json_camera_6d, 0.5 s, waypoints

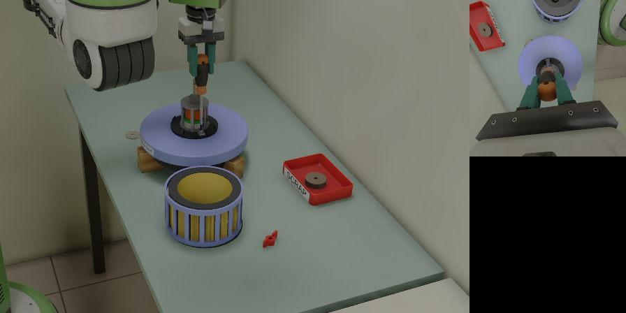R -78 -206 1633, -2 86 51, -93 18 -34, 31. Base. Camera 998, 3 -84 -54
{"arm": {"position": [-0.078, -0.206, 1.633], "rotation": [0.379, 0.476, -0.794, -0.925, 0.179, -0.335], "gripper": 0.031}, "base": [0.000, 0.000, 0.000]}

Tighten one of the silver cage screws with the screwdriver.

{"arm": {"position": [-0.076, -0.203, 1.635], "rotation": [0.972, 0.121, -0.203, -0.237, 0.519, -0.821], "gripper": 0.021}, "base": [0.000, 0.000, 0.000]}
